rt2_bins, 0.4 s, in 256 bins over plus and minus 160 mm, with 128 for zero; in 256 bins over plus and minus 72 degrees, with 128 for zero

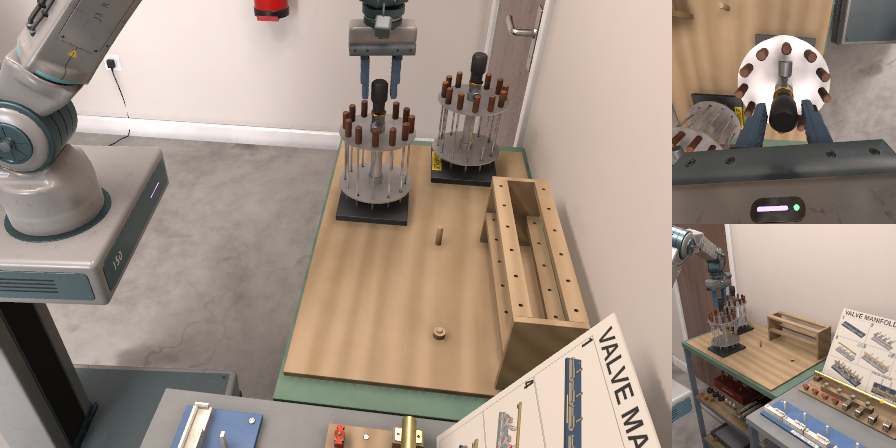R 587 215 256, 0 0 -100, -100 -6 0, 39. Camera 553 -733 691, -4 79 -61, 100 5 0

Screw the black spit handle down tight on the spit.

0 128 128 128 128 128 210 164
